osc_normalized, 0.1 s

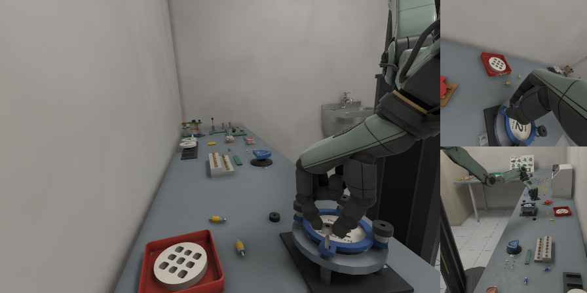R 670 187 115, 0 -1 -100, 37 -93 1, 1, tips 20 42 148, 21 71 150, 8 53 76, -13 51 67. Camera 929 355 317, -44 -86 -25, -88 48 -8

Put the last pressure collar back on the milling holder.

[0.000, 0.000, 0.000, 0.000, 0.000, 0.000, 1.00, 0.000, 0.000, 0.000, 0.000, 0.000, 0.000, 0.000, 0.000, 0.000, 0.000, 0.000, 0.000]
